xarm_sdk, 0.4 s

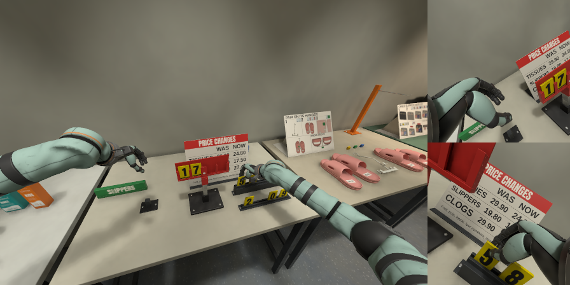R 634 -143 108, 14 31 -94, 95 24 22, 0, tips 13 32 104, 20 46 105, 6 45 106. L 492 248 302, 15 -31 -94, -97 -25 -7, 26, tips 13 -20 105, 20 -59 105, 5 -58 105. Base. Camera 112 1 627, 86 0 -52, 0 -100 0
right.set_servo_cartesian([633.7, -143.2, 108.3, 166.9, -15.2, 107.5])
right.set_gripper_position(4)
right.move_thumb(12.8, 32.4, 104.2)
right.move_index(20.2, 46.0, 105.4)
right.move_middle(5.7, 44.8, 105.9)
left.set_servo_cartesian([492.5, 248.4, 302.1, -175.7, -19.9, -77.0])
left.set_gripper_position(276)
left.move_thumb(13.0, -19.7, 104.6)
left.move_index(19.7, -58.6, 105.1)
left.move_middle(5.3, -58.3, 105.4)
base.move(0.0, 0.0, 0.0)

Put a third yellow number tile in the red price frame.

right.set_servo_cartesian([633.9, -142.6, 120.2, 166.9, -15.2, 107.5])
right.set_gripper_position(0)
right.move_thumb(13.5, 42.1, 100.8)
right.move_index(18.8, 40.5, 103.7)
right.move_middle(4.6, 37.4, 102.8)
left.set_servo_cartesian([492.5, 248.2, 302.2, -175.7, -19.9, -77.0])
left.set_gripper_position(273)
left.move_thumb(13.1, -19.3, 104.6)
left.move_middle(5.3, -57.9, 105.7)
base.move(0.0, -0.1, 0.0)
